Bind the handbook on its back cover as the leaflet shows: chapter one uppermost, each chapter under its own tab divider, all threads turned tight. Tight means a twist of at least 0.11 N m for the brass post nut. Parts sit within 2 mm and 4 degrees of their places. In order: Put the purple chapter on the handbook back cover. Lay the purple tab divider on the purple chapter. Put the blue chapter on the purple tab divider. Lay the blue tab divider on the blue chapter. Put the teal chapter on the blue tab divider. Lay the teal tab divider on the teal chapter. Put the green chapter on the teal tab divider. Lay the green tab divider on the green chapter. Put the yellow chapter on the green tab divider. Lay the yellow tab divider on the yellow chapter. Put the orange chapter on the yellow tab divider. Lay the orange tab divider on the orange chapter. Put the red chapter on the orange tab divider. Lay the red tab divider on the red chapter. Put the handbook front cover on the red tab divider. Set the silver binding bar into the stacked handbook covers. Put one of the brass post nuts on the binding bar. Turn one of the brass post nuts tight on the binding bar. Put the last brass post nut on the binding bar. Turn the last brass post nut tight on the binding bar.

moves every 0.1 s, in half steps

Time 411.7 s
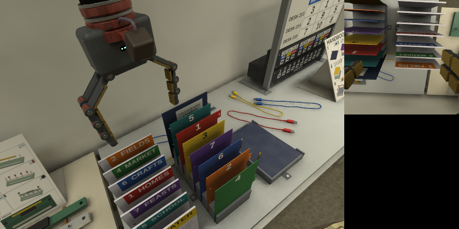C540 R476555313500600500419500441132e554449253

R504496500
B500498500
B499493500
R504498500 B497485500
B496477500
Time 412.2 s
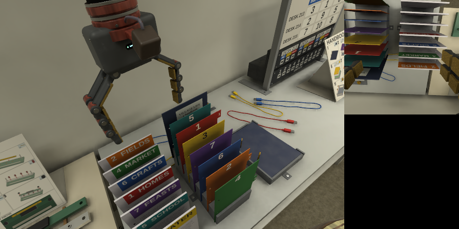C540 R479555315501600500419500441132e556449254

B495469500
B494462500
B492456499
B491450499
B491445500
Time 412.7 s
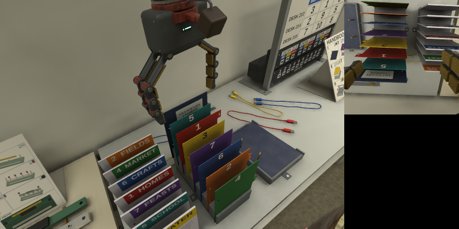C540 R499555324500600500419500441132e574449263

B490440500
B489436500
B489433499
B489432499
B488431499
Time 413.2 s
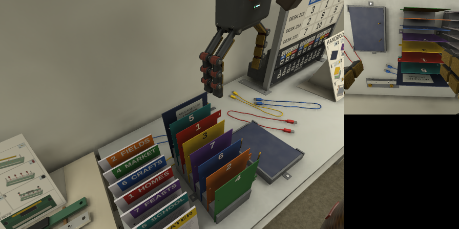C540 R529555340500600500419500441132e604449277

B488431500
B488432500
B489434500
B489436499
B490440499
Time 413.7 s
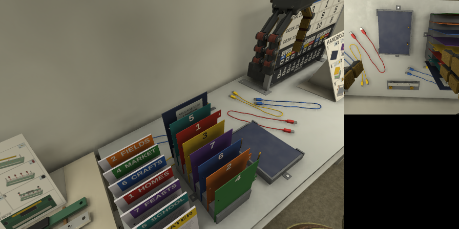C540 R560555355500600500419500441132e634449292

B490445500
B492450500
B493456500
B494463499
B495470500
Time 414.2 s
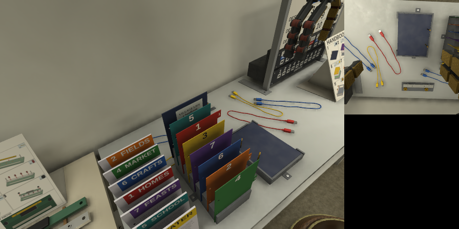C540 R581555365500600500419500441132e657449303

B496477500
B497485500
hold
hold
hold
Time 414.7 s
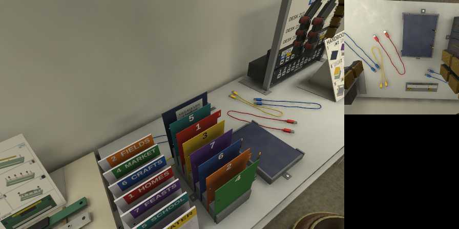C540 R586555367500600500419500441132e663449306

hold
hold
hold
hold
hold
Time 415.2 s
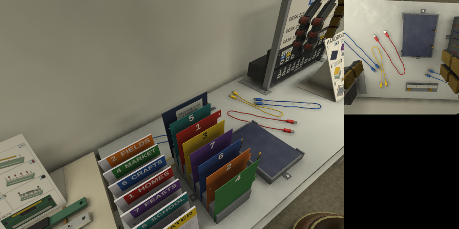C540 R586555367500600500419500441132e663449306

hold
R480500484498506504460
R458504469496514508460
R433508453492524512460
R421512445486532516500
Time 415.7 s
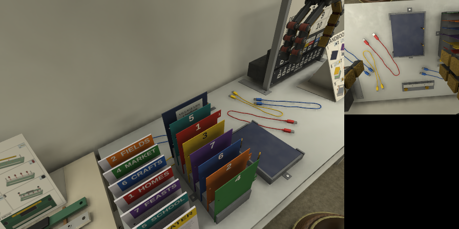C540 R575557360495600497413494452127e660449307

R413516439482540520460
R411518437478544522460
R411518437476546522460
R409518437472548522460
R409520437470548522460
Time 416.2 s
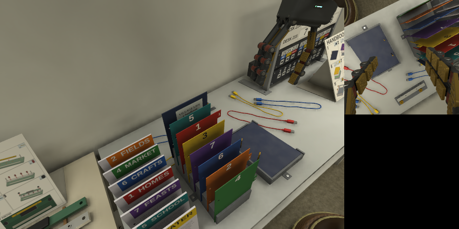C540 R551562344474595484404473493083e653451309

R409520437466548520460
R409520437464546521460
R407518437462546519460
R409520437460546517460
R409518437458544515460
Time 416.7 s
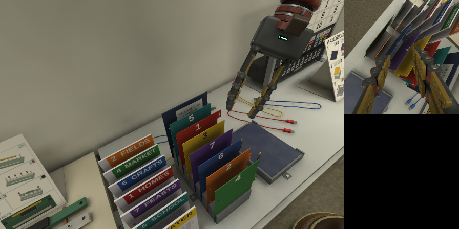C540 R527568329452583471415466540038e643455311

R411520439456542515500
R409520439456540515500
R409522439454538513500
R411524439454534511500
R419524445456530509500
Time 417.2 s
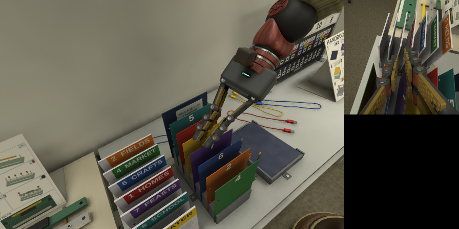C540 R504575313435565460436482575011e629464313

R429524451460524509500
R443522461468518506500
R456522469476514506500
R466520476484510504500
R476522480488508504500
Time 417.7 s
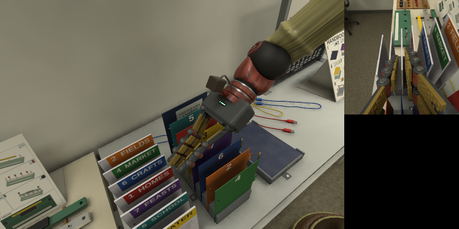C540 R490582305428553456447499585011e616473313

R486510488
hold
hold
R506494502500500500500
R504496500
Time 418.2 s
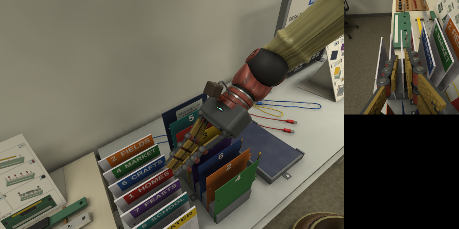C540 R489583304427552456448500586011e614475313

hold
R496508496
R488526490
R482542486
R480546484498500502500
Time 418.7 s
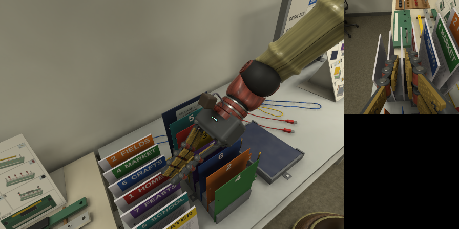C540 R486590302427552456448500586011e610479313

R484540486
R488534488
R490524490
R494522492
R496514494
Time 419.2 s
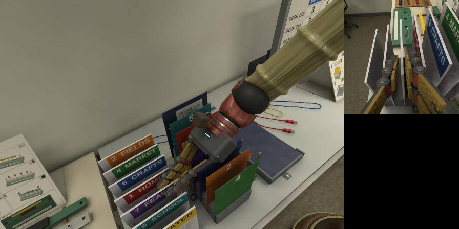C540 R482598299426551455448500586011e604486313

hold
hold
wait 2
R502496500
hold
R504494500
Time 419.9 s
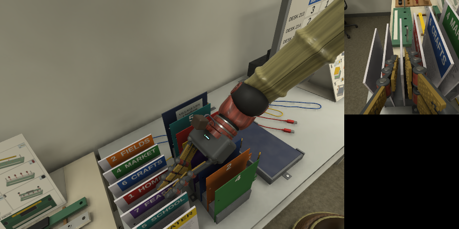C540 R481599299426551455448500586011e603487313

R506492500
hold
hold
hold
R502496498500500500488
hold
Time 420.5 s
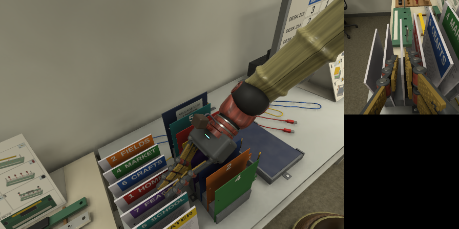C540 R482598299426551455448500586011e604486313

hold
R504496500
hold
hold
hold
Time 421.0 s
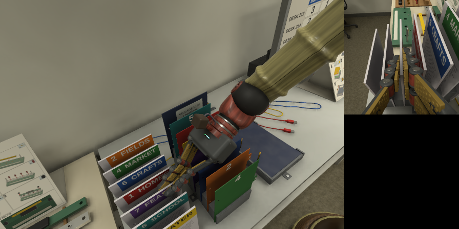C540 R482598299426551455448500586003e604486313

hold
R504494500
R508478502
R512458504
R516432508
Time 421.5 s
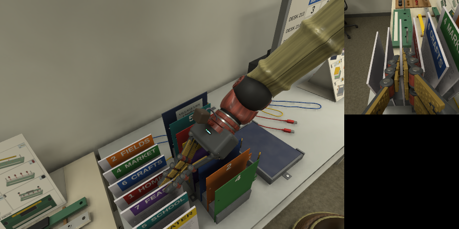C540 R483594300426551456448500586003e606484313

R520416510
R518400512498500498500
R516392516496500496500
R506386524492500494500
R496386532486500490500
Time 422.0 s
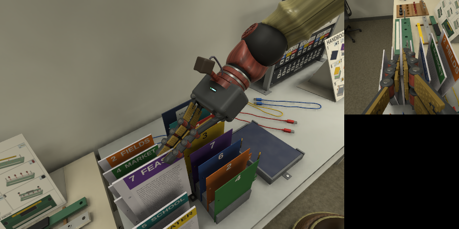C540 R486568304428552454449505586003e617471312

R493388540480500486500
R495394546474502482500
R513410556470504480500
R535430561468504478500
R557460567468504478500
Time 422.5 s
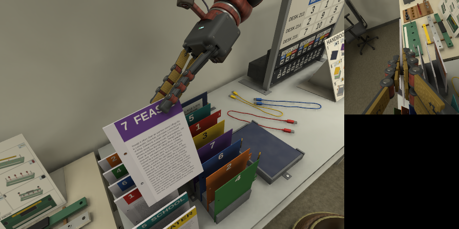C540 R489547317436551443454534582003e621466318

R573488571468502478500
R583512571468502478500
R587524571468502478500
R587532569470502478500
R587536567472502478500
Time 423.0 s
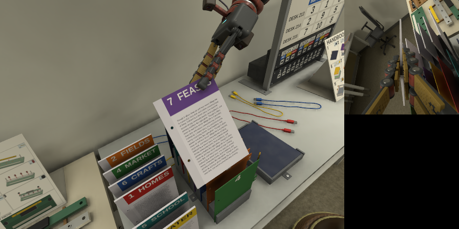C540 R509552336443546432465562570003e625468330

R589540565472502480500
R589542563472502480500
R587544565472502480500
R585546565472502480500
R585550563472502480500
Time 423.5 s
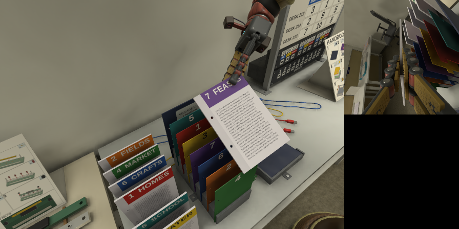C540 R531563352449537423479582553003e627474344

R583552563474502480500
R581556563474502482500
R577560561474502482500
R569570559474502482500
R561576559476502482500
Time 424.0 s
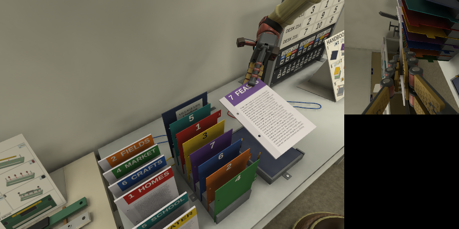C540 R549579368452527416495594534003e628486361

R551586555476502484500
R543592551478502484500
R537598545478502484500
R531598542480502486500
R525596536484502488500
